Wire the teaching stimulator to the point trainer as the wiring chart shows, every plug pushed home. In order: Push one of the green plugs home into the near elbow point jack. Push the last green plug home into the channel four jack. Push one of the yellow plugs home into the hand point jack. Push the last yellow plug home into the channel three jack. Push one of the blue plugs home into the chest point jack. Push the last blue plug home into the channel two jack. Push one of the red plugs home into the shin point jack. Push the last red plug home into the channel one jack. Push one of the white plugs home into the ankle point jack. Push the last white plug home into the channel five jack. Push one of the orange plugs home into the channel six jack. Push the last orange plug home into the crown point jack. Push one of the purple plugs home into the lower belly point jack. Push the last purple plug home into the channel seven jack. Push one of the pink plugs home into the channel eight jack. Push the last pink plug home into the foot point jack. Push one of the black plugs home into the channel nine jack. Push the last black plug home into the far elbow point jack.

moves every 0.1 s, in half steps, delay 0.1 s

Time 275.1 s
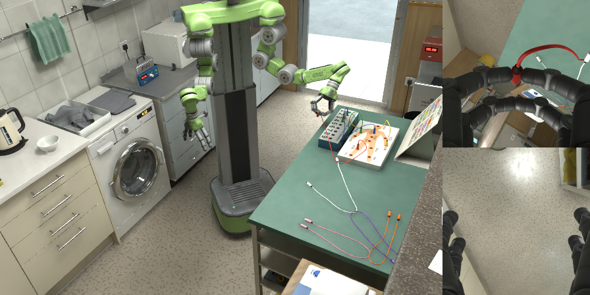C535 R449774660503600504570500428126t518426647i518574647m482574647r482426647e461732731 L607762684449571451585550484006t518511631i518489631m482494630r482505630e579737758

L544494532519472517500i502507496
L546496534517472515500i502507496
L546500536517472515500i502507496
L546500538517472515500i501507496
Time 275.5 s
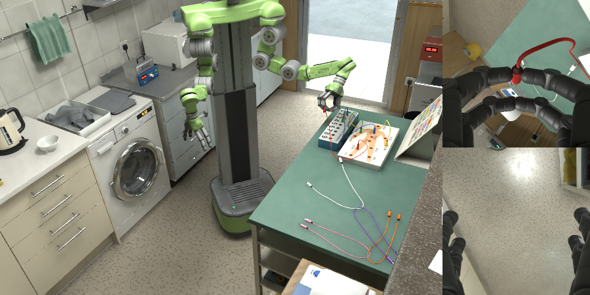C535 R449774660503600504570500428126t518426647i518574647m482574647r482426647e461732731 L619762692451572450577562513006t518511630i518489631m482494630r482505630e583732759

L548502538517472515500i501507496
L546504540519472517500i501507496
L546504542517472517500i501507496
L546506544517472515500
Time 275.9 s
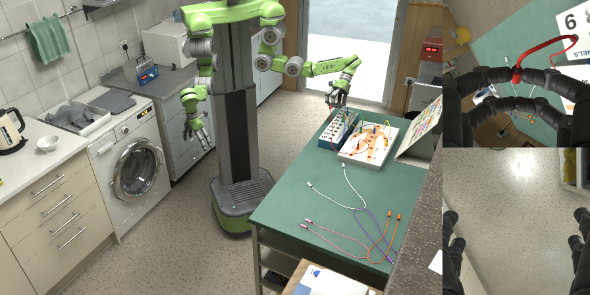C535 R449774660503600504570500428126t518426647i518574647m482574647r482426647e461732731 L628763699452572450566567534006t518511630i518489631m482494630r482505630e588728760

L546508544517472515500
L546508546517472517500
L544510546517472517500i501507496
L544512546517472515500i501507496
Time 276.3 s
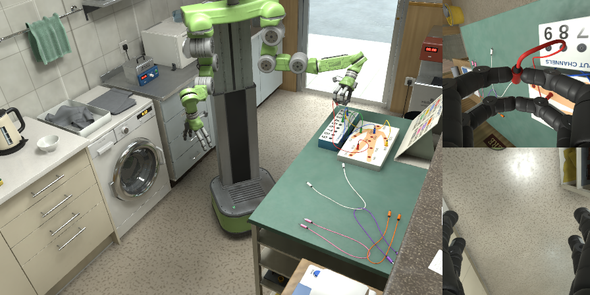C535 R450774660503600504570500428126t518426647i518574647m482574647r482426647e461732731 L639765709453572449547569555006t518511630i518489631m482494630r482505630e595724762

L542514548517472515500i501508496
L540514548517472517500i501509495m500508495r500493495
L540516548517470517500t501493496i501511494m500509494r500491494
L538516548517470515500t501492495i501512493m500511493r500490493e529500515
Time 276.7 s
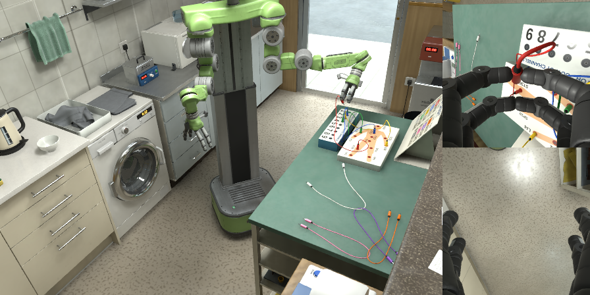C535 R450774660503600504570500428126t518426647i518574647m482574647r482426647e461732731 L649768719455573449524565572006t518511630i518489631m482494630r482505630e602721765

L536518548515472515500t500491494i501514491m500512492r500488492e527502515
L534518548515472517500t500493496i501511494m500509494r500491494e529500515
L532520548517470517500i501511494
L530520546517470517500i501512493m500510494r500490494
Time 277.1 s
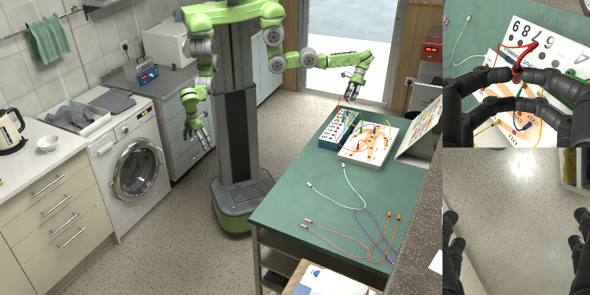C535 R450774660503600503570500428126t518426647i518574647m482574647r482426647e461732731 L657773730456573448498557582006t519511630i518489631m482494630r482505630e608721769

L526522543515470517500t500492494i501514491m500512492r500488492
L524524543515472515500t500490494i501515491m500513491r500487491
L522524543515472515500i501515491
L520524541515470517500i501515491
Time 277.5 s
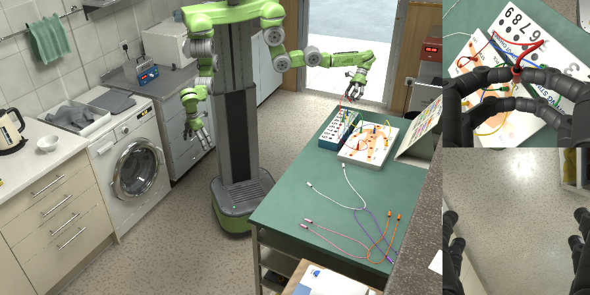C535 R450774660503600504570500428126t518426647i518574647m482574647r482426647e461732731 L664778739458574447473545585006t519511630i518489631m482494630r482505630e614721773

L516526541515470517500i501515490
L514526539515470517500
L512526537515470517500
L508526532515470517500
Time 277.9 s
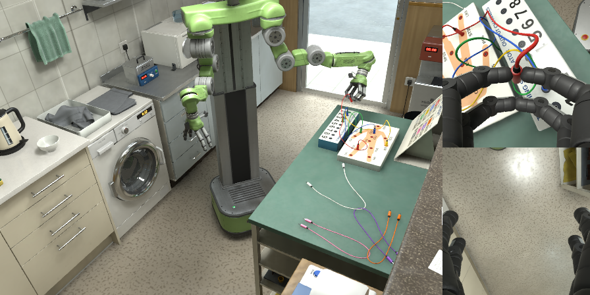C535 R450774660503600504570500428126t518426647i518574647m482574647r482426647e461732731 L668784747460574446448530580006t519511630i518489631m482494630r482505630e618722776

L504528530515472517500
L501530528515472517500
L499528526513470517500
L495530522513472515500t499492495i501513492m500511493r500489493
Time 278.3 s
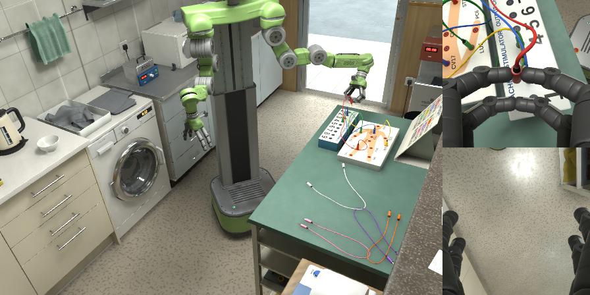C535 R450774660503600504570500428126t518426647i518574647m482574647r482426647e461732731 L669791754461575446428513569006t519511630i518489631m482494630r482505630e620723779

L491532520511476513500t499496497i501508495m500506496r500494496
L489532515509480510500i501507496m500506497r500494497
L494516508506490506500i501507496
Li501507496
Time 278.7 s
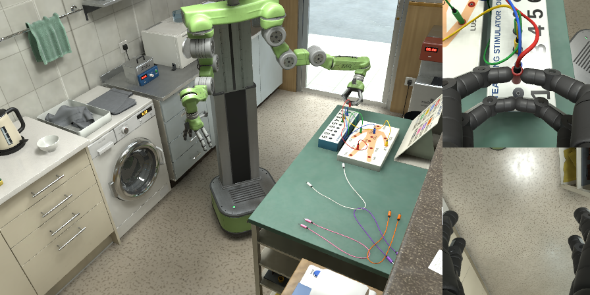C535 R450774660503600504570500428126t518426647i518574647m482574647r482426647e461732731 L668798757463575445417500556006t518511630i518489631m482494630r482505630e619726781

Lt501496498i501507496
hold
L498502504t500497498i501506497m500504497r500496497
Re500498500 L500512508i501505497m500503498r500497498e502516504
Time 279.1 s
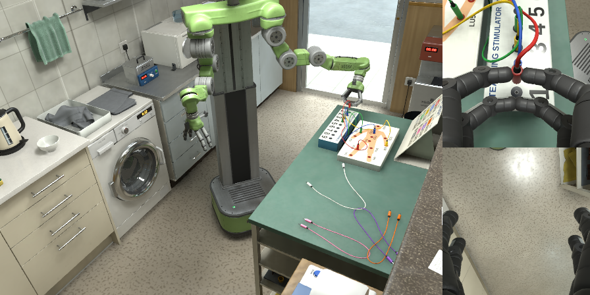C535 R450774660503600504570500428126t518426647i518574647m482574647r482426647e461732731 L668798757463576446417500556006t519511630i518489630m482494630r482505630e619726781

L503520512500498498500t500498499i501504498e502524506
Re500500500 L503524510m500502499r500498499e502530506
L502520508i501503498e502526504
Re500500500 L498512504e500516502
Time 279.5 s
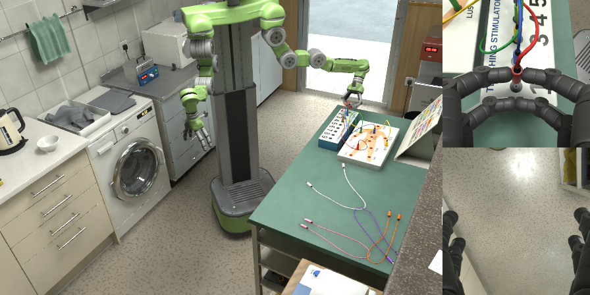C535 R450774660503600504570500428126t518426647i518574647m482574647r482426647e461732731 L669804759464576446417500556007t519512631i518489631m482493630r482506630e620731782

hold
hold
hold
L498498502
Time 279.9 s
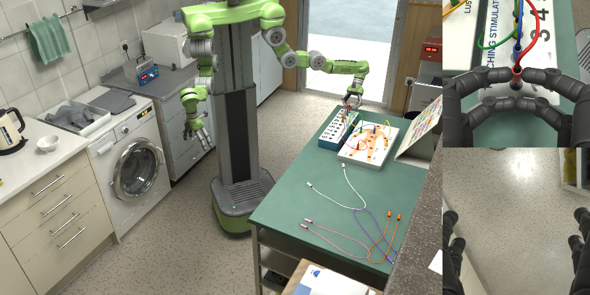C535 R450774660503600504570500428126t518426647i518574647m482574647r482426647e461732731 L669804759464576446417500556007t519512631i518489630m482493630r482506630e620732782

L498502504
L498506504
L498510502
L500506504506500496500
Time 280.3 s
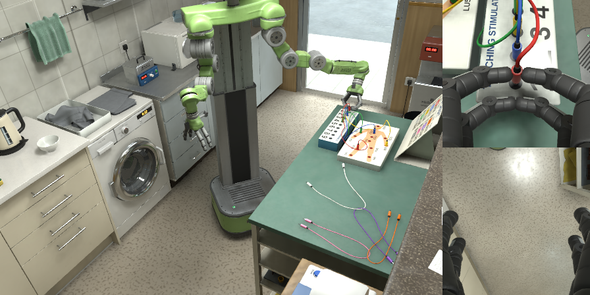C535 R450774660503600504570500428126t518426647i518574647m482574647r482426647e461732731 L669806760464576446417500556007t519512631i518489630m482493630r482506630e620733782

L502500506514500491500
L502498506517500489500
L500498504516500491500
L500498504510500495500
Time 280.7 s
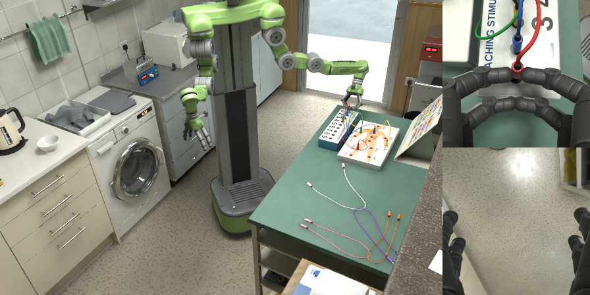C535 R449774660503600504570500428126t518426647i518574647m482574647r482426647e461732731 L670806761470584455417500555006t519511630i518489630m482493630r482506630e615735779

L500498502
hold
hold
L498498504
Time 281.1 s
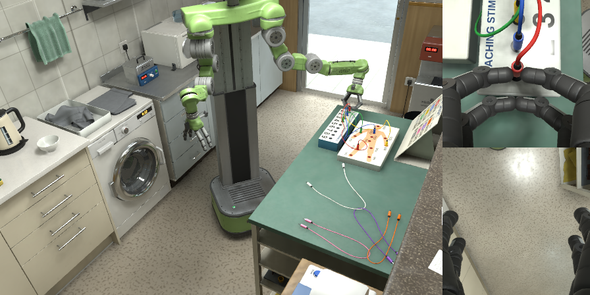C535 R450774660503600503570500428126t518426647i518574647m482574647r482426647e461732731 L671806761470585456417500555006t519511630i518489630m482493630r482506630e615735779

L500500506t500496498i500506498m500506498r500495498
L500502504502500496500t500493496i500510495m500509495r500491495
L498504502506500494500i500511495m500510494r500490494
L498508502508500494500t500492495i500512493m500511493r500489493
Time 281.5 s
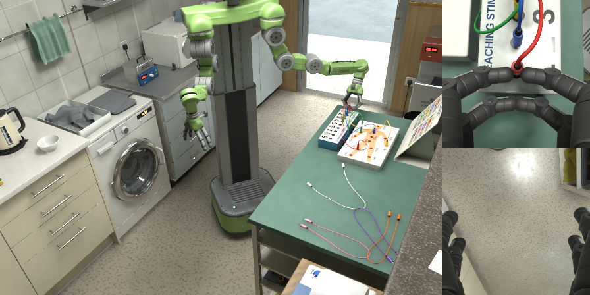C535 R450774660503600504570500428126t518426647i518574647m482574647r482426647e461732731 L671807762472586458417500556006t519511630i518489630m482494630r482506630e614736779

L498510502508500496500t500490494i500514492m500513492r500487492
Lt500489493i500516490m500515490r500485490
L496506500t500488492i500519488m500517488r500483488
Lt500486491i500521487m500519486r500481486
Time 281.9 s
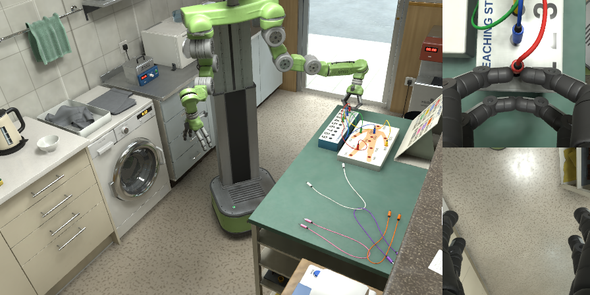C535 R450774660503600504570500428126t518426647i518574647m482574647r482426647e461732731 L671808762473588461417500556006t519511630i518489630m482494630r482505630e613737778

Lt500485489i500522485m500521484r500479484
Lt500485490i500521486m500520485r500480485
L498496500t500493495i500511494m500510494r500490494
L496492500t499500500i500501500m500500501r500500501
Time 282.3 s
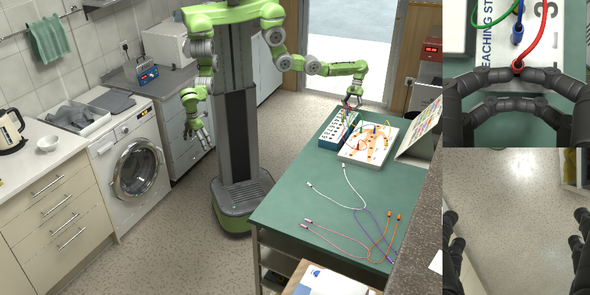C535 R450774660503600504570500428126t518426647i518574647m482574647r482426647e461732731 L671808762473588461417500556006t519511631i518489630m482495629r482505629e613737778

L496486498508500492500t500501500i500499500m500498501r500502501
L496478498521500485500t500502500i500498500m500498500r500502500
L492474496529500481500t500503499i500497499m500498499r500502499
L492472496531500482500t500504500i500496500m500497500r500503500
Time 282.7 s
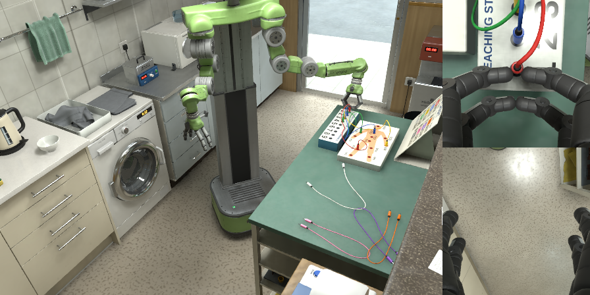C535 R450774660503600504570501428126t518426647i518574647m482574647r482426647e461732731 L671805762482595473417500555009t519513631i518488630m482492630r482507630e605739774

L494480498521500485500t500505500i500495500m500493500r500508500
L498492500508500494500t500502500i500497500m500493500
Li500499500r500506500
Lt500497500m500500501r500500501
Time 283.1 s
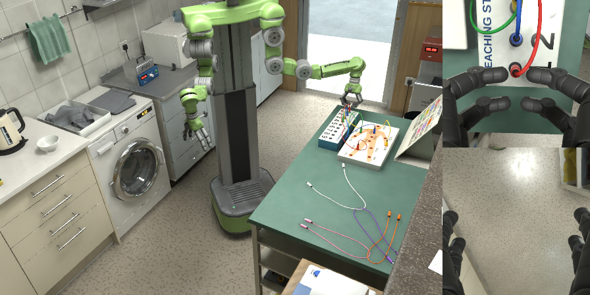C535 R449774660503600504570500428126t518426647i518574647m482574647r482426647e461732731 L670802761488598483417500555017t519517631i518484630m482485630r482515630e601741772

Lt500493500i500504500m500504500r500496500
Lr500495500
Li500505500m500504500
Lt500500499i500502499m500502499r500498499
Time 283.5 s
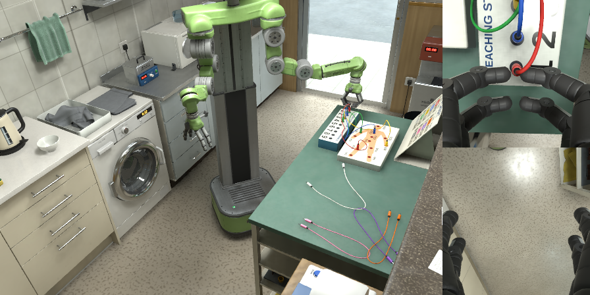C535 R450774660503600504570500428126t518426647i518574647m482574647r482426647e461732731 L670802762488598482417500555007t519510631i518488630m482489630r482511630e601741772

Lt500496497i500508496m500508496r500492496
Lt500500499i500502499m500502499r500498499
L498506502t500497498i500506497m500506497r500494497
L498518502t500496498i500507497m500506497r500495497
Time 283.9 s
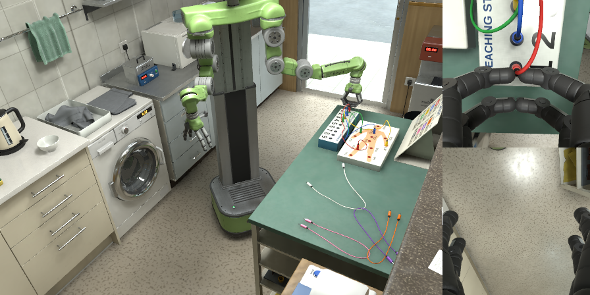C535 R450774660503600504570500428126t518426647i518574647m482574647r482426647e461732731 L670803762488598482417500555003t519510629i518491629m482493629r482507628e601741772

L496528502t500496499i500506498m500505498r500495498
L492536502i500506498r500496499
L492536502m500503499
L494528500i500506499r500497498
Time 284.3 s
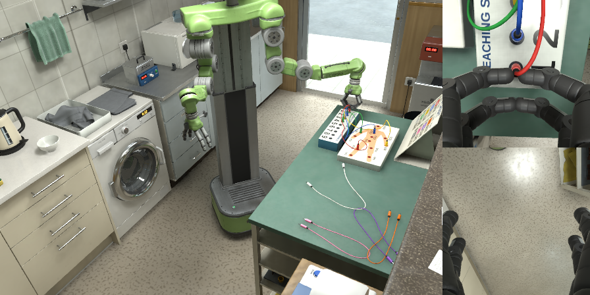C535 R449774660503600503570500428126t518426647i518574647m482574647r482426647e461732731 L671805762489598481417501555003t519509627i518489627m482494629r482506629e601742772

Li500507499m500504498r500496498
Li500508499m500505497r500495497
Lt500496501
L492518498t500498501i500504500m500503499r500498499
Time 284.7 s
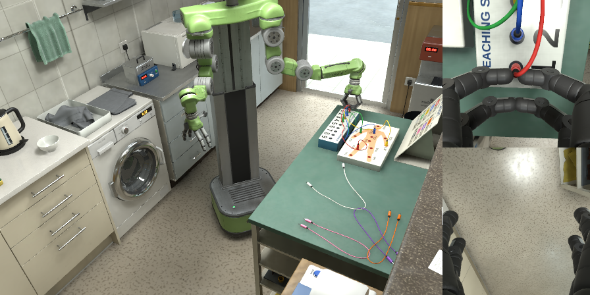C535 R449774660503600503570500428126t518426647i518574647m482574647r482426647e461732731 L671805762489598481417501555004t519509627i518489627m482494629r482506629e601742773

L492508498t500501500i500501500m500500501r500500501
L494496498i500499500m500499500r500501500
L494484498502502500500t500500499i500501500m500501500r500499500
L494474500t500501500i500499500m500500499r500500499e496498498
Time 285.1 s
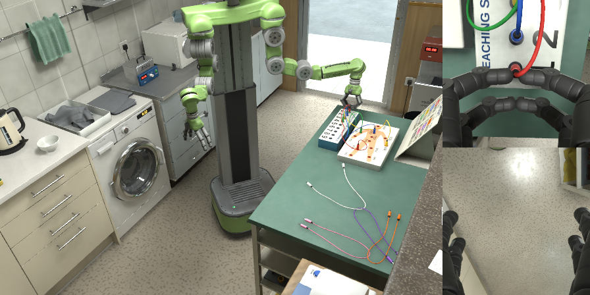C535 R450773660503600504570501428126t518426647i518574647m482574647r482426647e461732731 L670804761488598482417500556005t519509627i518489627m482493629r482507629e600741772

L496472502t500502501i500498501m500497500r500503500e500496500
L496474502t500510503i500491502m500489501r500511501e502492500
L498476502t500517503i500485502m500483501r500517501e502490500
L500482502t500519502i500481504m500480501r500520501e502494500
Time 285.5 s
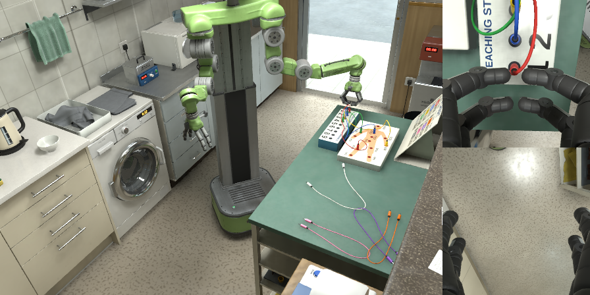C535 R449774660503600504570500428126t518426647i518574647m482574647r482426647e461732731 L670799762488598482417500556021t519519629i518481629m482484630r482516630e600740772

Lt500512504i500488506m500486503r500514503
L498494502t500498500i500499500m500499500r500501500
L498490502t500499500i500498499m500499500r500502500
L498486502t500505502i500493504m500494502r500506502
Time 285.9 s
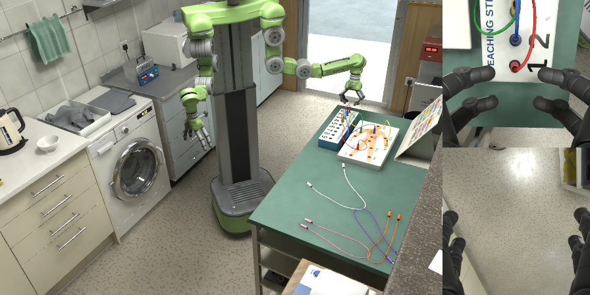C535 R450774660503600504570501428126t518426647i518574647m482574647r482426647e461732731 L670797762488598482417500556038t519526631i518472631m482474631r482526631e600739772

L498484502t500511508i500486513m500486510r500514510
L498486502t500515515i500483514m500487513r500512513
L498488500t500514512i500487509m500486511r500514511
L498486500i500494504m500491507r500509507
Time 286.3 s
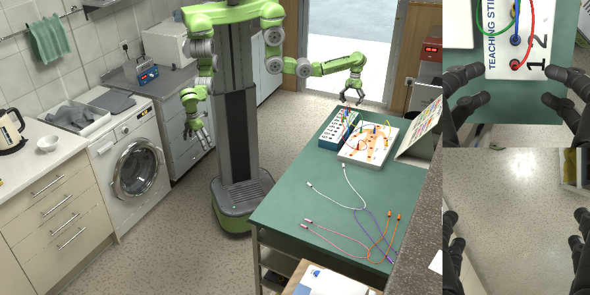C535 R450774660503600504570500428126t518426647i518574647m482574647r482426647e461732731 L670794762488598482417500556074t519543645i518453646m482458644r482542644e601738772

L498486502m500494503r500506503
L498486502m500498501
L498484502t500501500
L500480502502492502500
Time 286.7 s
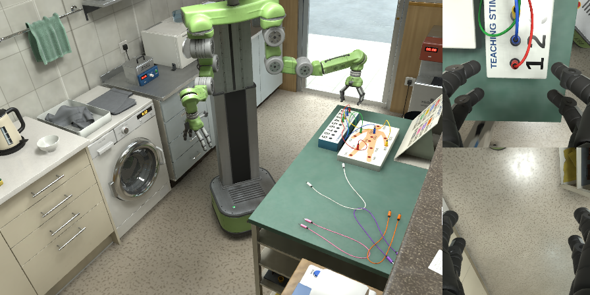C535 R450774660503600504570500428126t518426647i518574647m482574647r482426647e461732731 L670791762488598482417500556079t519547646i518452647m482452647r482548647e601736772

L502476502506480508500
L506476502507472510500
L512480503507470512500
L520484503509472512500
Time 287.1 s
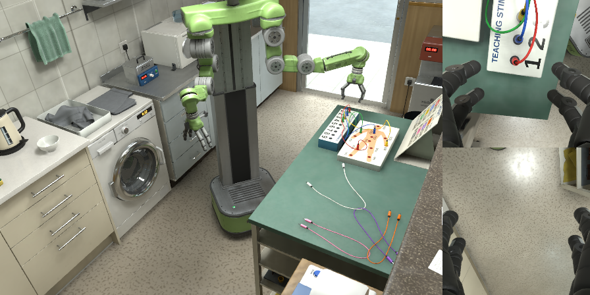C535 R450774660503600504570500428126t518426647i518574647m482574647r482426647e461732731 L672787762484598485408491539080t519548647i518452647m482452647r482548647e605731772

L528488503509472510500
L540490502509470510500
L552492501510472508500
L564492499508478506500
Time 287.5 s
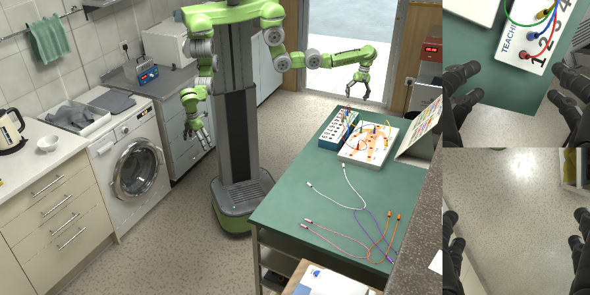C535 R450774660503600504570500428126t518426647i518574647m482574647r482426647e461732731 L681785762478597488403480517080t519548647i518452647m482452647r482548647e617723771

L572494500506482504500
L554494501504488500500
L522496501502496498500
hold
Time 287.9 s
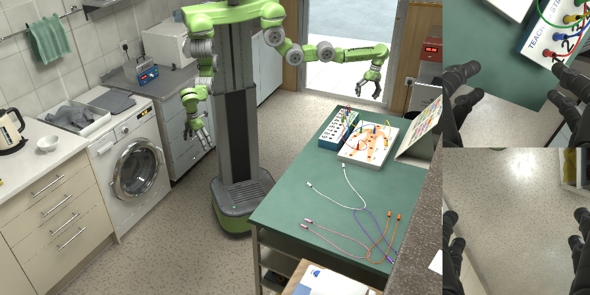C535 R450773660503600504570500428126t518426647i518574647m482574647r482426647e461732731 L692784762476596489403477508080t519548647i518452647m482452647r482548647e630715770

hold
hold
hold
L500496498494514498500t500497500i500503500m500503500r500497500
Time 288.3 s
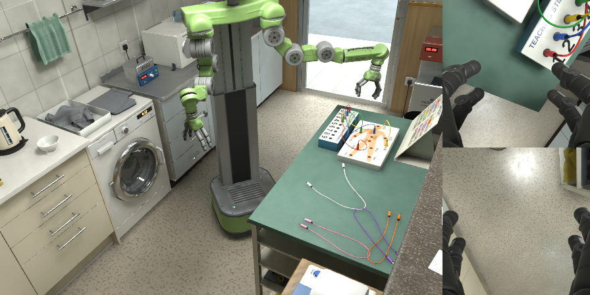C535 R449774660503600504570500428126t518426647i518574647m482574647r482426647e461732731 L691784762477597489403478508080t519548647i518452647m482452647r482548647e629716770

L498494494490530496500t500492494i500508494m500509494r500491493
L494492492488536493500t500489489i500511490m500512489r500488489e492516498
L493492488488536493500t500489487i500512485m500513485r500487485e490518496
R496500502 L489494485488536493500t500489489i500511489m500511489r500489490
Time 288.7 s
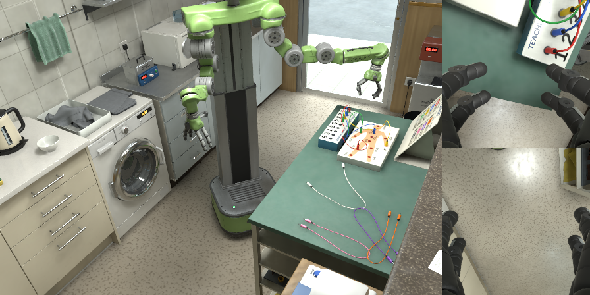C535 R450774660503600504570501428126t518426647i518574647m482574647r482426647e461732731 L691783759478597487407483534056t519536637i518464637m482465637r482535636e628718770

L487494481488536493500i500511493m500510494r500489494
L485494477490536494500i500511498m500510498r500490498
L483494475490536494500t500497499i500507499m500505499r500494499
L479494473488536493500t500496500i500505500m500505500r500495500
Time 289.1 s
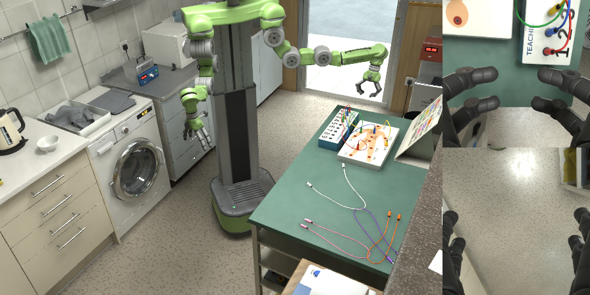C535 R450774660503600504570500428126t518426647i518574647m482574647r482426647e461732731 L689782754479597485420492559036t519528630i518476631m482476631r482523630e624721768

L477494471488536493500t500494500i500505500m500505500r500496500
L476494469488536493500t500493500i500504500
L474494467488534493500t500496500
L472494465490536492500t500497500m500501500
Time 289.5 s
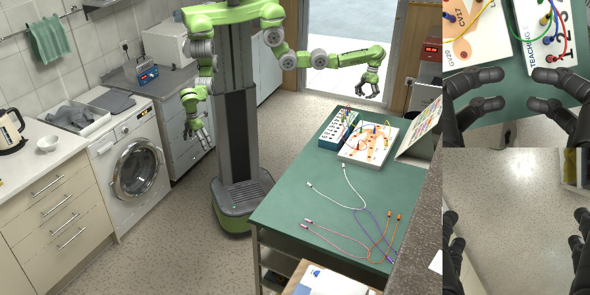C535 R450774660503600504570501428126t518426647i518574647m482574647r482426647e461732731 L684781747480596483439502579024t519521630i518481631m482481631r482520630e619725766

L472494463490536492500t500500499i500503499m500503499r500497499
L470494460490536494500t500497498i500508497m500508497r500492497
Re500498500 L468494460490536494500t499500500i500501500m500501500r500499500e479520487
L468494458488536491500t500499501i500497501m500497501r500502501
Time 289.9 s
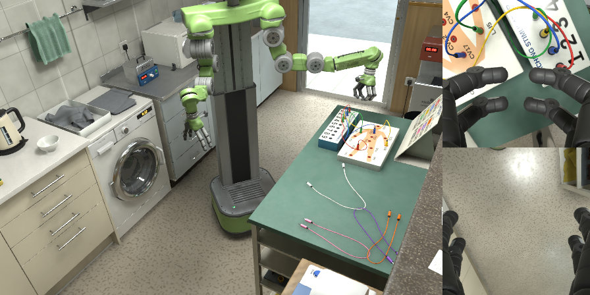C535 R450774660503600504570501428126t518426647i518574647m482574647r482426647e461732731 L678780738482596481463511592017t519519629i518486629m482486629r482515629e614729763

L466496458488536491500
L464494456490534492500
L464494456490534492500
L462494456490536492500
